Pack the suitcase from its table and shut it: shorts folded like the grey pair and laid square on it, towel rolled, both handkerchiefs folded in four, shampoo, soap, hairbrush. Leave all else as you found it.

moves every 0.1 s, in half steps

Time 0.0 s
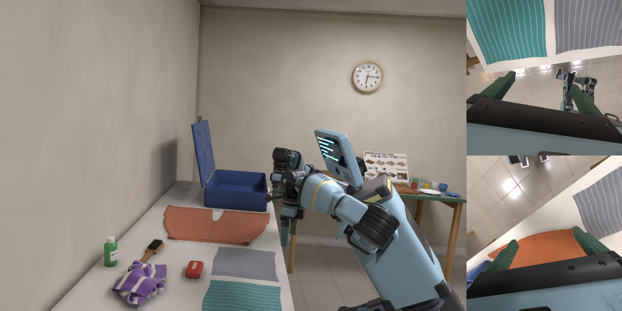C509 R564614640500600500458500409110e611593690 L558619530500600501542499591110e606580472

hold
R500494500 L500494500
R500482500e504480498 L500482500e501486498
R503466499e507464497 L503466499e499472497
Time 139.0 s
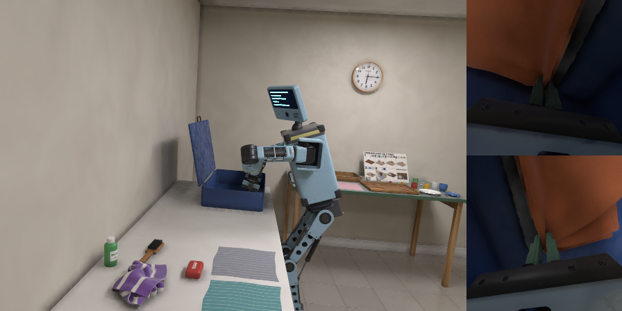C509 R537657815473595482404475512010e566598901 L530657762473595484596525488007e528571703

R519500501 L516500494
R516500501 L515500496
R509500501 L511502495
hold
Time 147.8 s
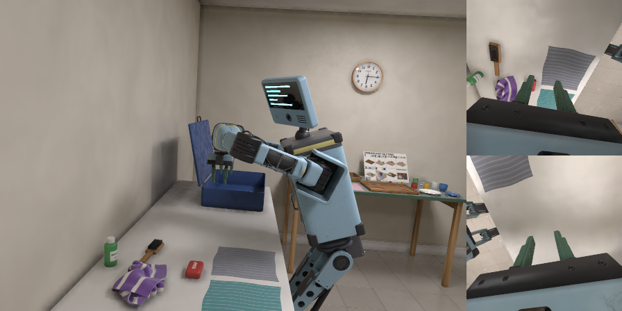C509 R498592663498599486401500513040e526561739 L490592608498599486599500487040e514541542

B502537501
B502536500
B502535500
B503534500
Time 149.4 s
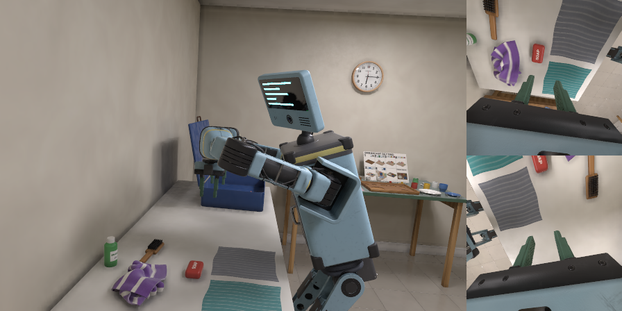C509 R490592611498599486401500513040e518561687 L483592556498599486599500487040e507541490

B501518500
B501517500
B501515500
B501513500
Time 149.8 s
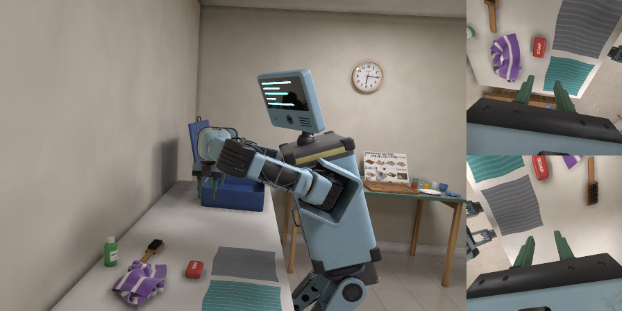C509 R489592604498599486401500513040e517561679 L482592550498599486599500487040e505541482

B501512500
B501510500
B500508500
B500506500
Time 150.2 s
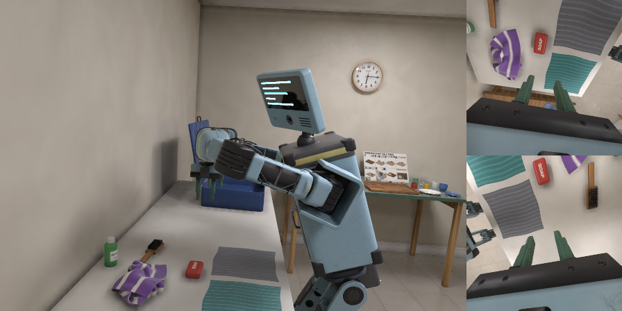C509 R488592599498599486401500513040e516561675 L481592544498599486599500487040e505541478

B500505500
B500504500
hold
hold
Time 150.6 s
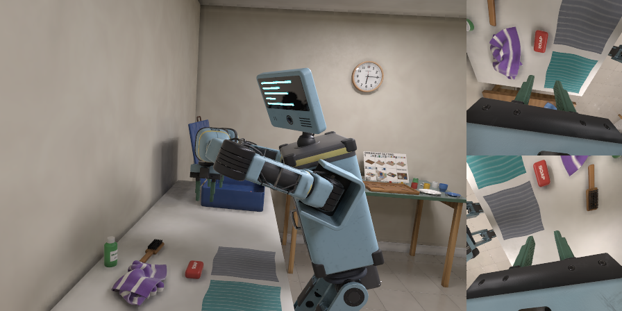C509 R488592597498599486401500513040e516561673 L481592543498599486599500487040e505541476

B501501500
B501502500
B500503500
B500504500
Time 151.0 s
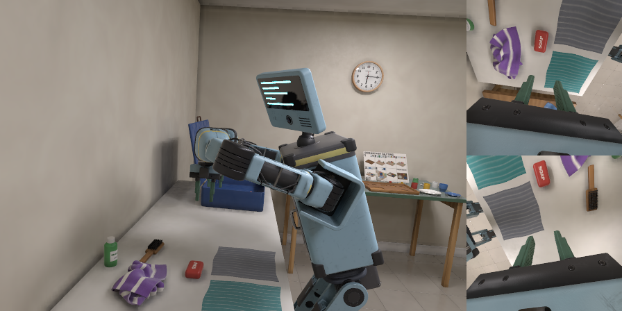C509 R487592597498599486401500513040e516561673 L480592542498599486599500487040e504541476

B500505500
B500505500
B500506500
B501507500
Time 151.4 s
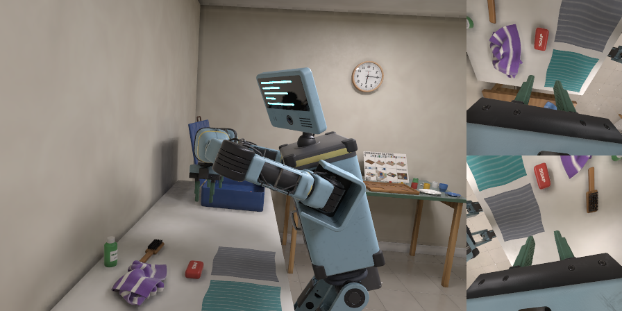C509 R487592595498599486401500513040e516561670 L480592540498599486599500487040e504541473

B501508500
B501508500
B500509500
B500509500
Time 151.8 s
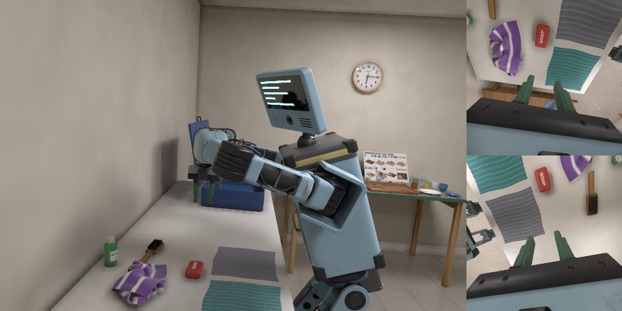C509 R487592591498599486401500513040e515561667 L480592537498599486599500487040e504541470

B501509500
B501510500
B501511500
B501511500
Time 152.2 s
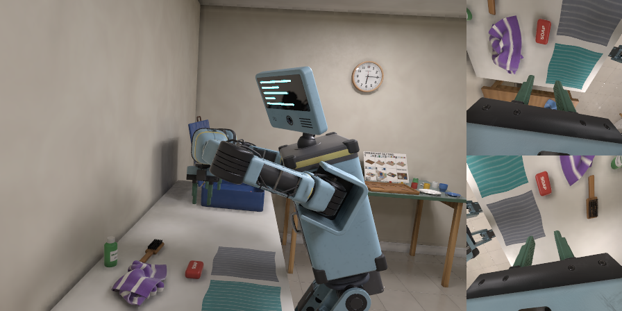C509 R486592587498599486401500513040e515561662 L479592532498599486599500487040e503541465

B501511500
B500510500
R500500500 B500510500
B501510500
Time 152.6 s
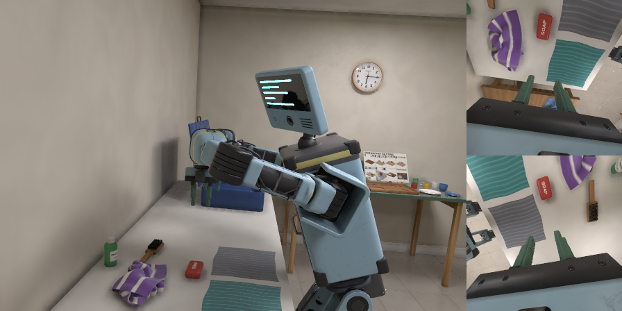C509 R485592582498599486401500513040e514561658 L478592527498599486599500487040e502541461

B501510500
B501510500
B501510500
B501509500
